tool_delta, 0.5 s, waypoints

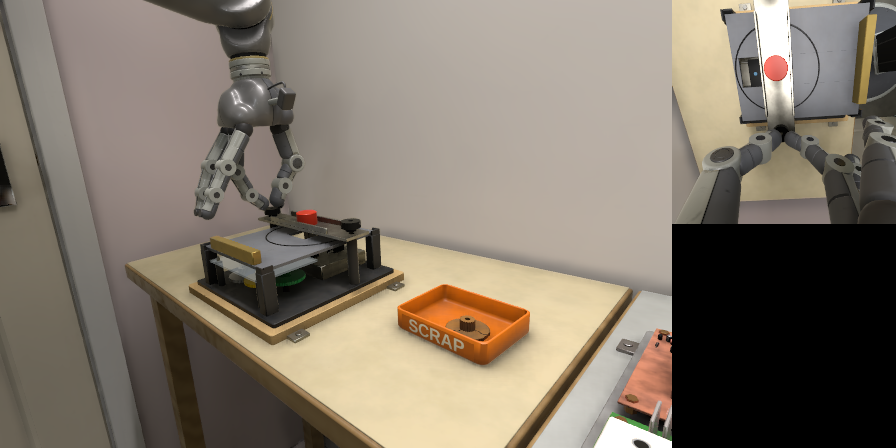R -117 106 621, 3 100 -3, -81 1 -59, 3, tips 0 -15 176, 30 108 170, 0 11 178, -30 98 175. Camera 1028, -2 25 97, 100 7 0

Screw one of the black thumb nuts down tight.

R499500501500500512497t500505499i500500500m500492497r500501500
